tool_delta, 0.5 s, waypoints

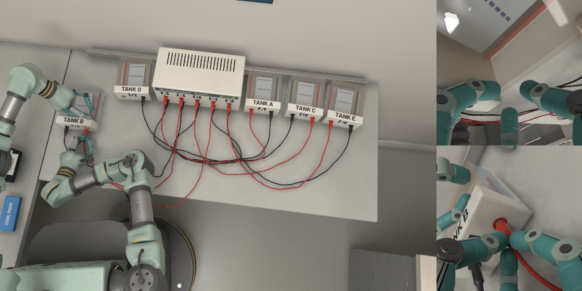R -499 1195 334, 11 43 90, -5 90 -43, 5, tips 0 -9 145, 8 4 145, -11 6 145. L -477 1153 420, 52 83 -20, 37 -1 93, 24, tips 0 20 146, 17 -9 145, -18 -10 147. Base. Camera 1242, 0 97 25, 100 0 0

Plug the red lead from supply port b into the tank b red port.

R500500499502500500499t500500502i499501501m501500501 L507498509501500499522t500500500i530485507m500500500 B500500500
